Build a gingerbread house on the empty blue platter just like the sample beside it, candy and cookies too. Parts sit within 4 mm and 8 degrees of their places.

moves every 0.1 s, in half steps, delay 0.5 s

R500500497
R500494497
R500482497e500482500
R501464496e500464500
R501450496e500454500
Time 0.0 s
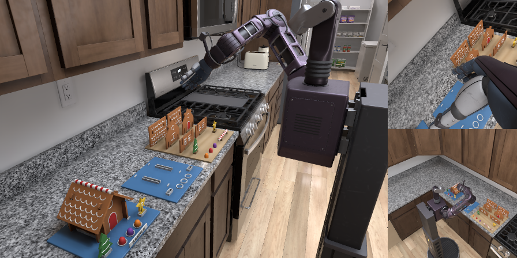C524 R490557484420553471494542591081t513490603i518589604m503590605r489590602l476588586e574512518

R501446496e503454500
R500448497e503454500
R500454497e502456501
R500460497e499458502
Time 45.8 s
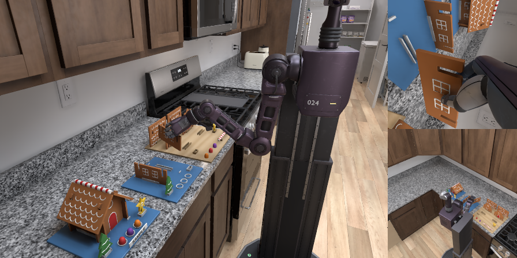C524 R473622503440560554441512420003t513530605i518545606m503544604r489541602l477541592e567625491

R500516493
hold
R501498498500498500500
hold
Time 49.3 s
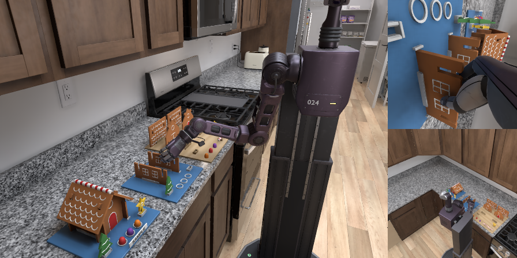C524 R467643491430566528473511404007t513527605i517547606m503546604r489543603l476543592e567622507

hold
hold
R505492496t500501500
R513478492
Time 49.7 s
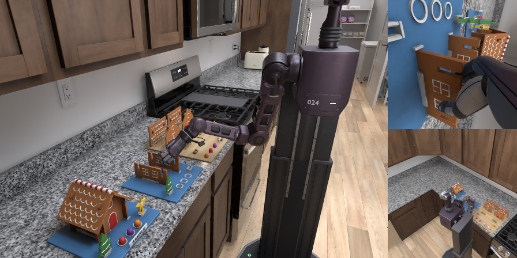C524 R467643491430566528473511404029t512518605i517560606m503559605r489559603l476560592e567622507

R523458490
R529442485e508504493
R525428497502504504500e503500502
R513414520503508512500e496490535
R498414546507512520500e494484548
R482424567508516526500
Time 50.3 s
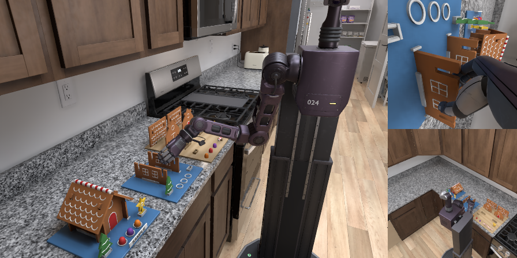C524 R468641491430566528473511404028t513519605i518560605m503560605r489560603l477562592e568622507

R471438581508522529500
R466448585508526529500
R465456582508528529500
R465462579507530528500e485504484
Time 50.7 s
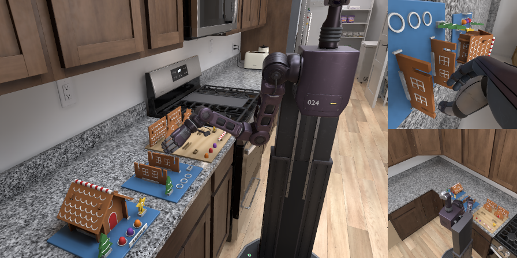C524 R473627491429563530470511405028t513519605i518560605m503560605r489560603l477562592e569622509

R466468577505534524500e478508473
R468472571503536520500e468508466
R472476564501536518500e461508458
R474478558498538516500
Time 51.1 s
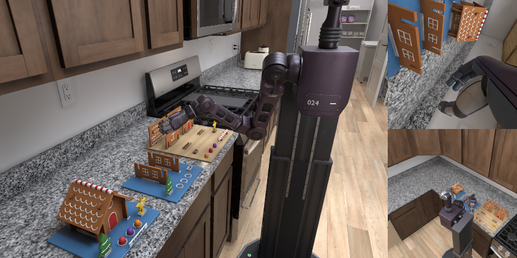C524 R467613507424547544455509411028t513519605i518560605m503560605r489560603l477562592e567619515

R477484550494538511500
R480486540492538507500
R483490532491538506500
R489492524489538502500
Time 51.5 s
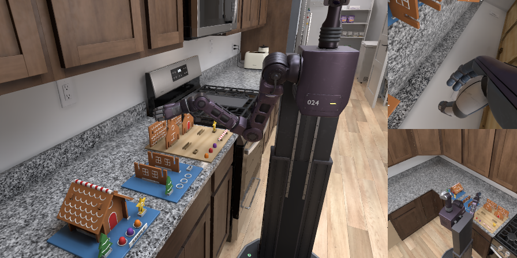C524 R460606524429533562435502424028t513519605i518560605m503560605r489560603l477562592e563620511

R494496518486538499500
R496498512484538498500
R501502506482536497500e443476426
R504504501482534494500
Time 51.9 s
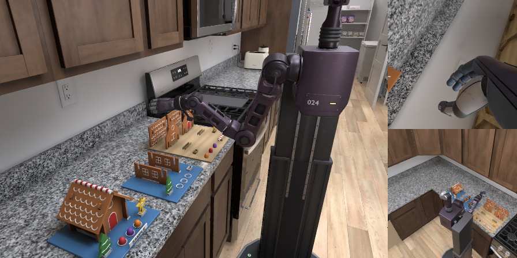C524 R455602536445530577418494443028t513519605i518560605m503560605r489560603l477562592e553621501

R505508496480532493500
R508510493480532493500e451462435
R512512491480530493500e454456435
R514516488479530491500
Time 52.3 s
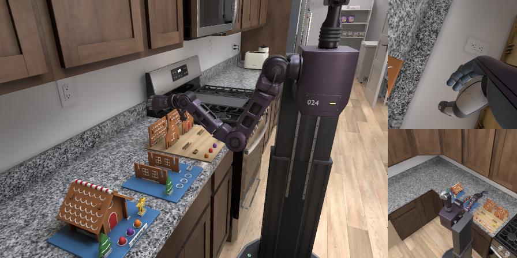C524 R454601541466538586406489468028t513519605i518560605m503560605r489560603l477562592e542619487

R515520486477530490500
R518526483477528490500
R522532484476528492500
R525542487476528489500
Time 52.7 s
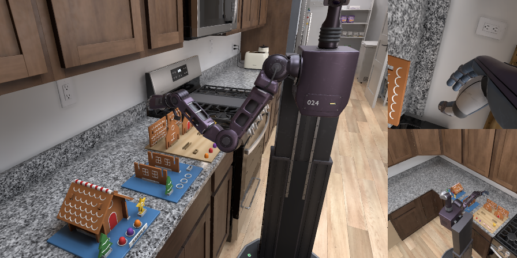C524 R455604541489551585401491492028t513519605i518560605m503560605r489560603l477562592e531613474

R526554492479524491500
R524566501483518492500
R518556506491512496500
R511528506
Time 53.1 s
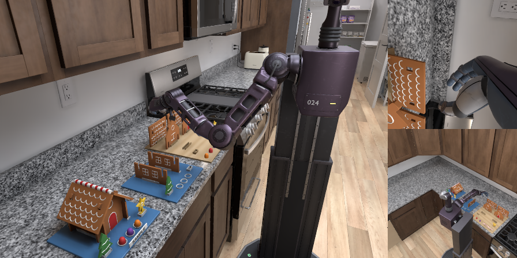C524 R459608538510564576401498514028t513519605i518560605m503560605r489560603l477562592e525605464

hold
hold
hold
R508524516t500505500i500495500m500495500r500494499l500496500
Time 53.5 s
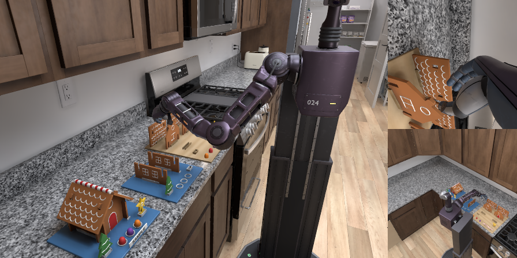C524 R464620536526573563405508530028t513519605i518560605m503560605r489560603l477562592e523602461

R514550531
R515556534t500505500i500495500m500495500r500494500l500496500
R513540525t500505500i500495500m500495500r500495500l500495500
R509520512t500505500i500495500m500495500r500495500l500495500
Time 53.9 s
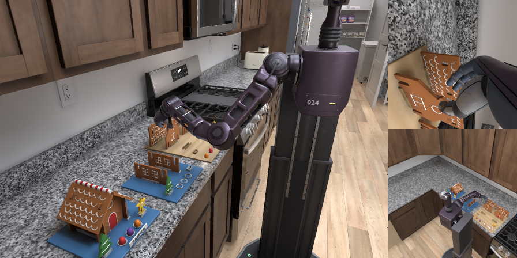C524 R465624537528574561406509532028t513519605i518560605m503560605r489560603l477562592e523602461

Rt500505500i500495500m500495500r500494500l500495500
R501500498t500505500i500495500m500495500r500495500l500494500
Rt500505500i500495500m500495500r500495500l500494500
Rt500505500i500494500m500495500r500495500l500494500
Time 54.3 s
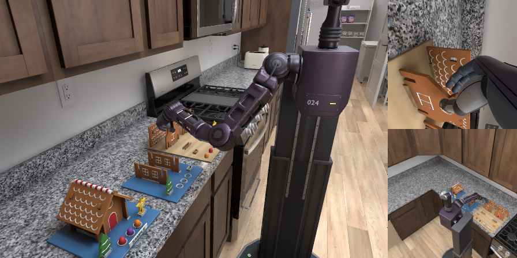C524 R467631542528574561406509532018t513524605i518555605m503555605r489554602l477558592e525606465

Rt500500499i500499500m500495500l500494500
Rt500505498i499497498m500499499r501496500l500494500
Rt501511496i499495498
Rt501516495i499494498m500500499
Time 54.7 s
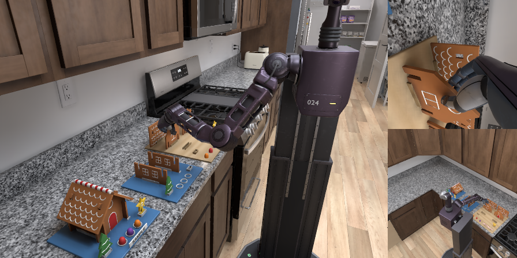C524 R468634544528574561406509532007t513529605i518549606m503549605r489548602l477552592e526607466

R503496500m501498499r500497499
R503488500i500493497r500496498
R503478500t501513495
R501464498
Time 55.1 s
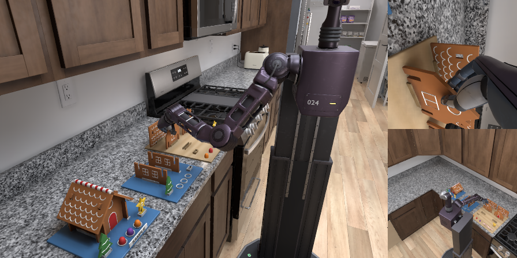C524 R468634544528574561406509532004t513529605i518547606m503545606r489543603l476544592e526607466

R501458498
R501470498
hold
hold
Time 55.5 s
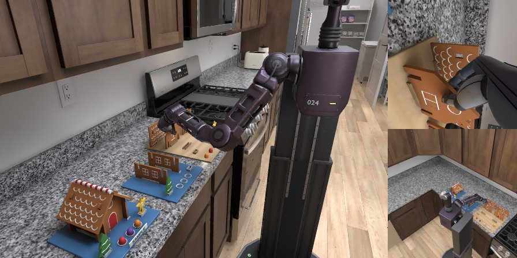C524 R468633544528574561406509532003t513531605i517547606m504546605r489543603l477542592e526607466

hold
R505474461500504513500t499512496i499492497
R505450424500510523500
R501442400501512528500
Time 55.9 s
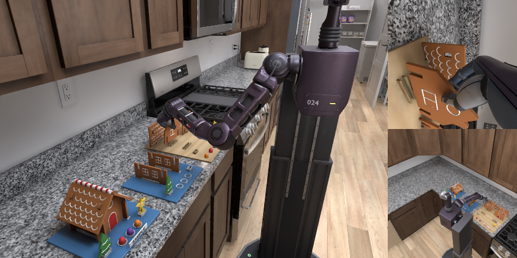C524 R468627544528574561406509532002t514532604i518548606m504546605r489542603l477542592e524605465

R495450398502510524500
R486458396502506517500
R479464399502504511500
R469472399
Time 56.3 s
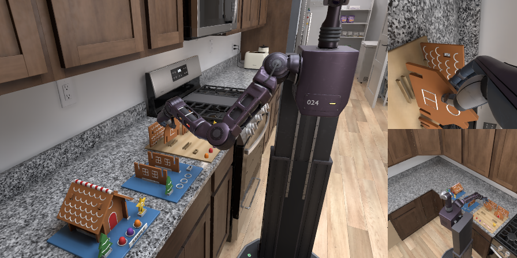C524 R468625542526575561406506533002t514532604i518548606m504546605r489542603l477542592e525605463

R463480399501498498500
R456488399502492491500
R453496404501490483500
R446506409500486477500
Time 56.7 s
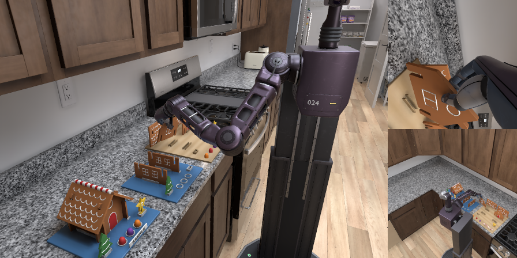C524 R466615521518578560409490539003t513531605i517548606m504546605r489542602l477542592e530600447

R443512419501484473500
R448518436501482473500
R461518455500486477500
R480512477500490487500
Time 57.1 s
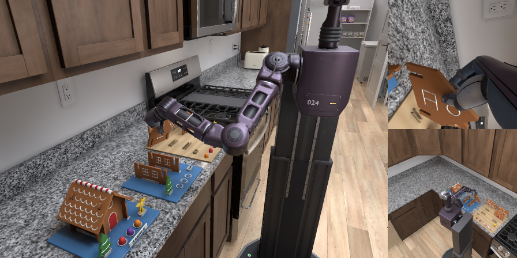C524 R458611500517577561408490538003t513531605i517548606m504546605r489542602l477542592e532594438

Rt498512496r501497498
hold
hold
hold
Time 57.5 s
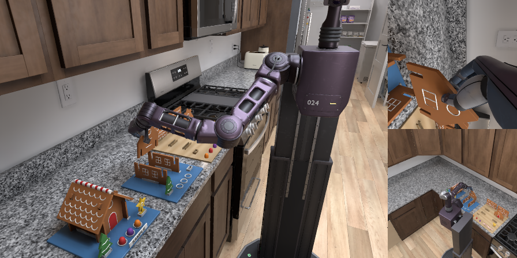C524 R447613483524573564404507528003t513531605i517548606m504546605r489542602l477542592e525587438

hold
hold
R503498502
R505498504
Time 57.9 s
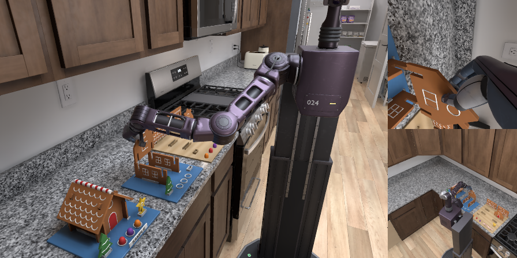C524 R444614480525571565404512524003t513531605i517548606m504545605r489542602l477542592e522585440

hold
hold
R502498501
hold
R503498500498500499500
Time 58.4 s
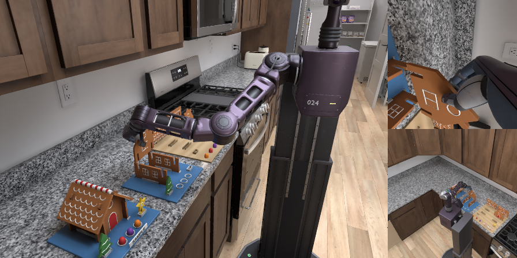C524 R444615480525572565404512524003t513531605i517548606m504546605r489542602l477542592e522585440

R501498498495500496500
R500500497495500496500
R501502498497500498500
R503506500t498512495m499498499r501498499
R503508500
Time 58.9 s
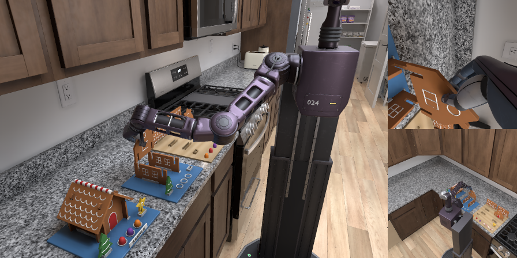C524 R444615481525572565404512524003t513531605i517548606m504546605r489542602l477542592e522585440

R503508500
R504508501
R504512501
R502520501
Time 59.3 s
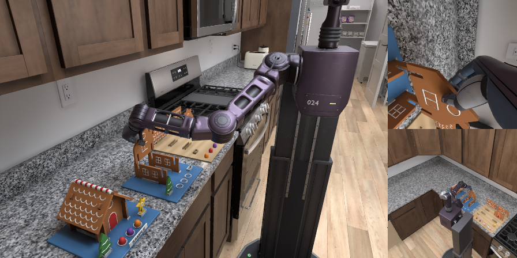C524 R444615480527573563404515524003t513531605i517548606m504546605r489542602l477542592e521584440

R502526501
R502528501
R503526500
R503520500
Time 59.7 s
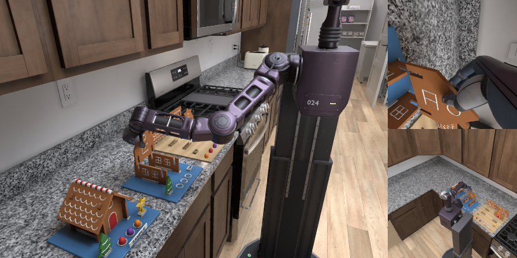C524 R444617480527573563404515524003t513531604i517547606m503545605r490542602l477542592e521585440

R504512501
R504508501
R503512500
R503518500
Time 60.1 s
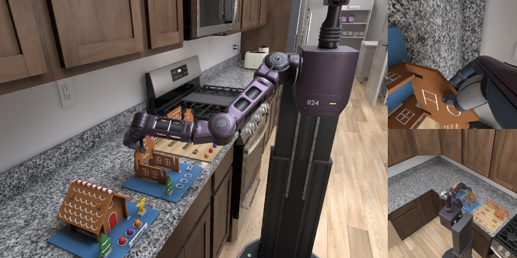C524 R444623480527573563404515524003t513531604i517547606m503545605r490542602l477542592e522587442

R502524501
R502528501
R503528502t498512496r500499499
R504524501
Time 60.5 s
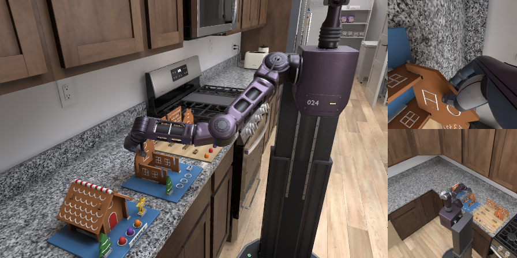C524 R444626480527573563404515524003t513531604i517547606m503545605r490542602l477542592e522588443

R503516500
R503508500
hold
hold
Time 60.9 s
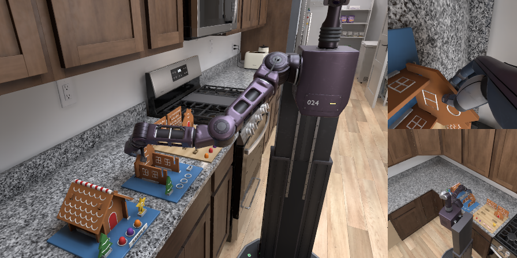C524 R444632480527573563404515524003t513531604i517547606m503545605r490542602l477542592e522590445

Rt499510497i500494498m501499499r500499500
Rt499504499i500498499m500499500
Rt500499500i500501500m500501500r500501500l500501500
Rt500497500i500503500m499503500r500503500l500503500
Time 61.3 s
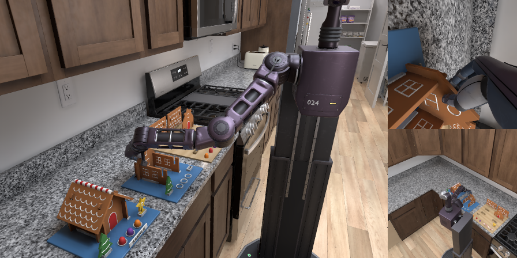C524 R444635480527573563404515524003t512531604i517547606m503545605r490543602l477542592e522592446

Rt500495500i500505500m500505500r500505500l500505500
Rt500487499i500512499m500513500r500516500l500519500
Rt500490500i500510500r500513500l500517500
Rt500494500i500506500r500511500
Rr500504500
Rm501501500
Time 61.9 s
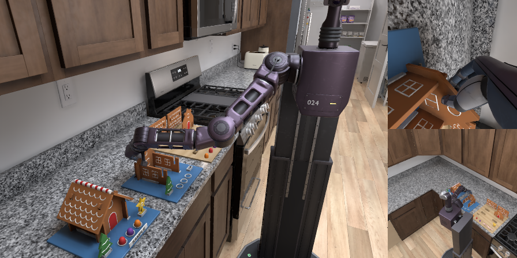C524 R444635480527573563404515524007t512529605i517550606m503548605r490545602l477544592e522592446

R503496500
R499484492
R493468482
R489452472e484466485
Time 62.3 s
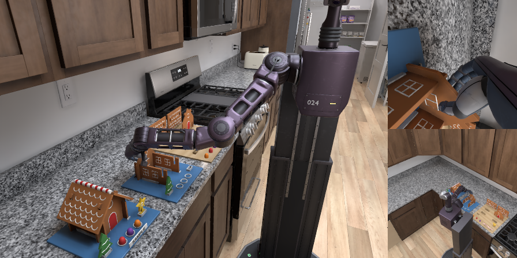C524 R444635480527573563404515524028t512519605i517560605m503559605r489559602l477561592e522592446

R487438468499502502500e483456479
R500430493494506508500
R518430529488510516500
R538448566484512521500
R548470592483512522500
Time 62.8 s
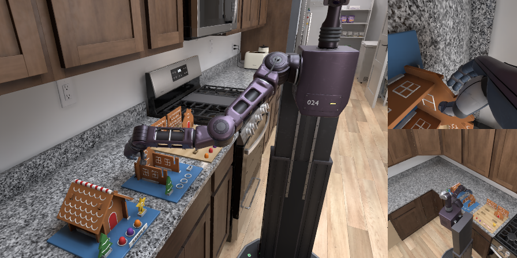C524 R443632478527573563404515524028t512519605i517560605m504560605r489560602l477562592e521590446

R551488604487512520500
R549494605489510517500
R547496603492508514500
R547498601494508511500
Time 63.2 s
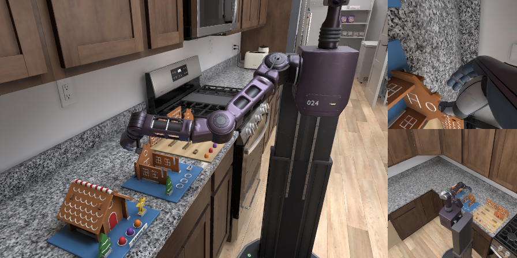C524 R443619477525577559404511527028t512519605i517560605m504560605r489560602l477562592e521584440

R547498601497506508500
R547498601499506504500
R545500599
R544500601503502500500
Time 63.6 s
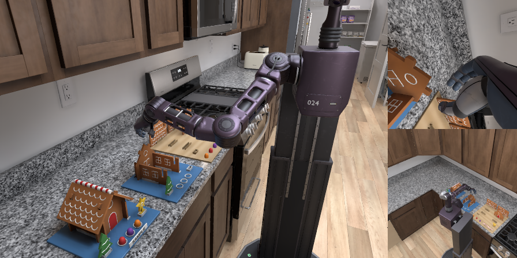C524 R452616496518586548406501533028t512519605i517560605m504560605r489560602l477562592e525588438

R543500603505502496500
R541500601509500494500
R542500600512500491500
R541500599514498488500
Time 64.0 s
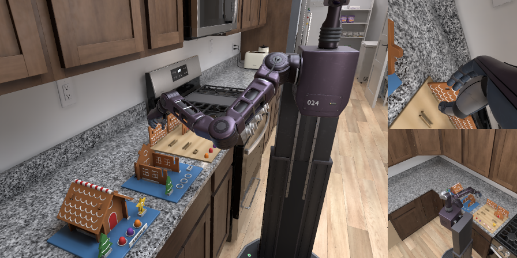C524 R461616517514588545407496538028t512519605i517560605m504560605r489560602l477562592e523592445

R538502599516496485500
R536506598519496482500
R536514598523494477500
R534522594525494477500
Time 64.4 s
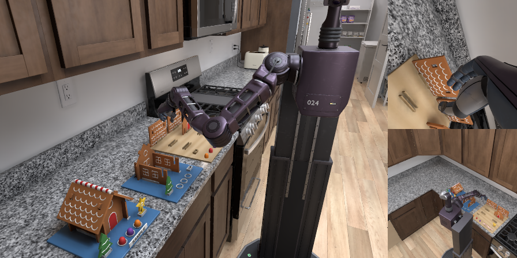C524 R469616538517586548408497538028t512519605i517560605m504560605r489560602l477562592e519596457

R531534579522494481500
R524544558515496486500
R515532529508498493500
R508514509504500498500
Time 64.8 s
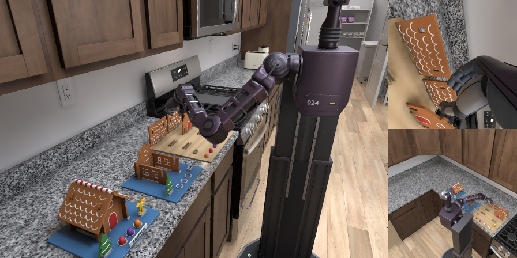C524 R477616559524579557407502536028t512519605i517560605m504560605r489560602l477562592e518600471

hold
hold
hold
hold
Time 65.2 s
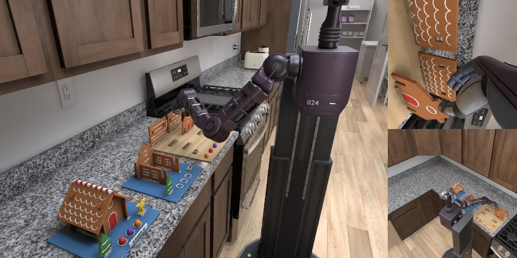C524 R483623576531566568406510533028t512519605i517560605m504560605r489560602l477562592e522606483

hold
R499498494
hold
R501498496
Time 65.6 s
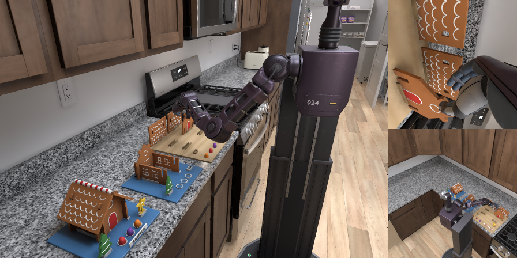C524 R484625578532564570406510534028t512519605i517560605m504560605r489560602l477562592e523607484

R502498497
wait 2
R509524517t500506500i500495500m500495500r500495500l500496500
R516546532
R518550536t500506500i500495500m500495500r500495500l500495500
R514536528t500505500i500495500m500495500r500495500l500495500
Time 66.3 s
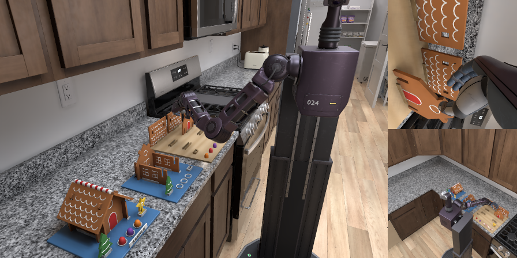C524 R484625577532564570406510534028t512519605i517560605m504560605r489560602l477562592e523607484

R509520514t500505500i500495500m500495500r500495500l500494500
Rt500505500i500494500m500495500r500495500l500494500
Rt500505500i500494500m500495500r500494500l500494500
Rt500505500i500494500m500495500r500494500l500494500
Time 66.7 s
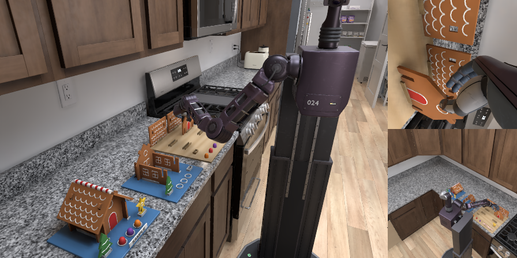C524 R485631582532564570406510534019t512524605i517556605m504556605r489556602l477558592e524608487

Ri500495500m500495500r500494500l501494500
Rt500500499i500499499m500495500r500495500
Rt501505499i500496499m500500499r500495500l500495499
Rt501511497i500495498m500500499
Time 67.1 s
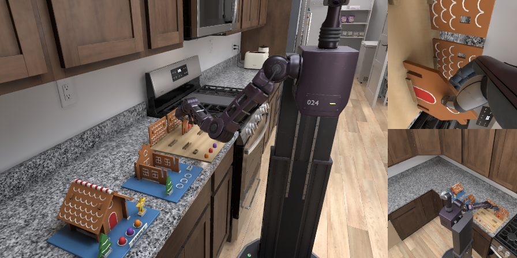C524 R487634585532564569406510534008t512529605i517550606m504550605r489550602l476551592e527610490

Rt501516495i500493498m500500499r500498499
R501496498t501516494i500492497m500497499r501496498
R501488498e504502508
R501476498e507504510
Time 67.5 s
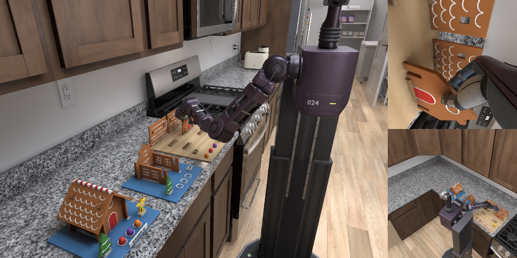C524 R487634585532564570406510534005t512529605i517547606m504545606r489543603l477545592e527610490

R502464497i499492497m500498499
R502458497
R502470497
hold
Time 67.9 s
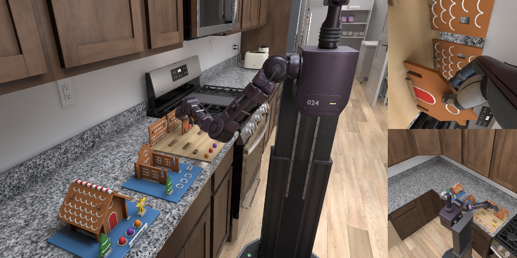C524 R487634585532564569406510534003t513531605i518547606m504546605r489543603l476542591e527610490

hold
R501498498
hold
R500484480503504502500
